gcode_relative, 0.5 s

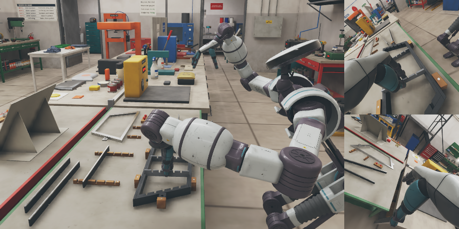R 582 -445 1196, 0 0 -100, 100 0 0, 119, tips 21 -14 152, 30 130 154, 6 130 155. L 661 467 928, -3 2 -100, -13 99 3, 0, tips 22 -47 153, 34 -66 155, 10 -68 154. Base. Camera 467 1476 1489, 16 -94 -31, -99 -17 0

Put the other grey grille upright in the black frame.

T2 G91 G1 X0.2 Y0.3 Z-11.2
